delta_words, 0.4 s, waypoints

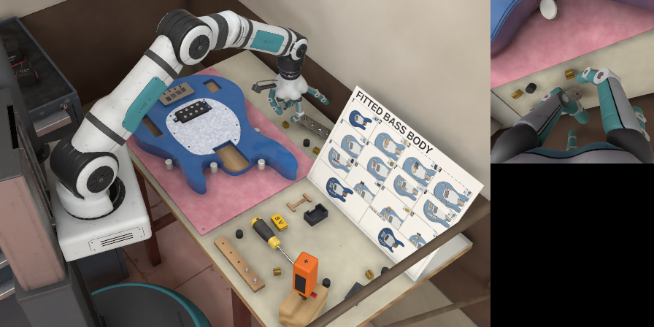R 102 1309 1387, 0 100 0, 63 0 77, 158, tips 0 28 107, 24 -8 146, 69 95 129, -69 95 129, -24 -7 147. Base. Camera 1354, -1 74 67, 100 2 0

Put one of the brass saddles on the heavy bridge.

R left 2 down 25 near 3 cw 16t500499500i500500500m500500500r500500501l500500500
